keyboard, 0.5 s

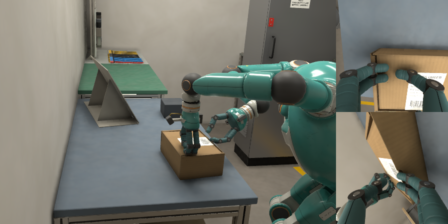R 185 458 1168, -81 41 -42, 53 82 -22, 19, tips 0 -19 146, 12 19 147, -12 17 146. L 89 482 1061, -1 100 -1, -27 0 96, 12, tips 0 15 129, 12 -14 131, -12 -14 131. Base. Camera 566, 1 31 95, 100 -5 0

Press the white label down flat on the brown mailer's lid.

R> a2 r4 s2 i2 j1 L> z6 index 0 -1 0 middle 0 -1 0
